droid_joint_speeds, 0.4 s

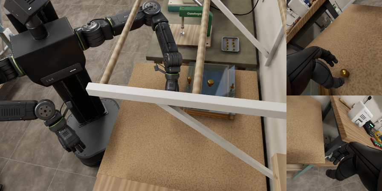R joints 120 29 -121 119 -114 55 -95, 491 -41 148, 0 1 -100, 97 26 0, 20, tips 13 23 105, 20 56 105, 6 55 105, -8 34 55, -18 33 50. L joints 98 94 -112 109 102 -44 -29, 430 407 55, -1 0 -100, -82 57 1, 38, tips 13 -14 104, 20 -65 106, 5 -65 105, -8 -34 56, -18 -33 50. Torso joints 590. Base. Camera 980 108 937, -58 18 -79, 45 89 -12

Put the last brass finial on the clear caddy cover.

[0.00, 0.00, 0.00, 0.00, 0.00, 0.00, 0.00, 0.75, 0.000, 0.000, 0.000, 0.000, 0.000, 0.000, 0.000, 0.000, 0.000, 0.000, 0.000, 0.000, 0.000, 0.000, 0.000, 0.00, 0.00, 0.00, 0.00, 0.00, 0.00, 0.01, 0.52, 0.000, 0.000, 0.000, 0.000, 0.000, 0.000, 0.000, 0.000, 0.000, 0.000, 0.000, 0.000, 0.000, 0.000, 0.000, 0.000, 0.000, 0.000, 0.000]
